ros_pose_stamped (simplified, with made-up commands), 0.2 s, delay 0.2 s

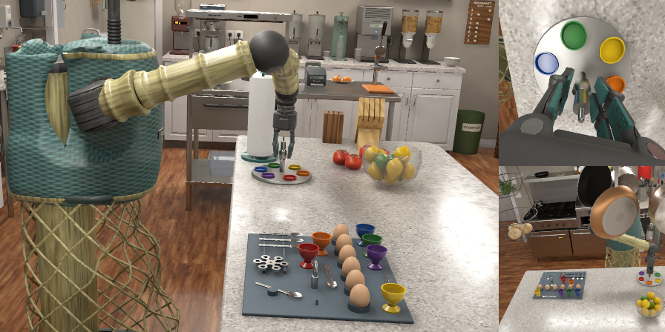R 576 275 95, -1 0 -100, 100 -2 -1, 36. Base. Camera 750 -1898 665, -13 95 -28, 99 15 4
pose: {position: {x: 0.5763, y: 0.2752, z: 0.0951}, orientation: {x: -0.714, y: -0.700, z: 0.002, w: 0.003}}
gripper: {position: 0.0362}
base: {forward: 0.0000, left: 0.0000, turn_left: 0.000}

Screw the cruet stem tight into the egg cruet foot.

pose: {position: {x: 0.5761, y: 0.2753, z: 0.0950}, orientation: {x: -0.364, y: -0.932, z: 0.003, w: 0.001}}
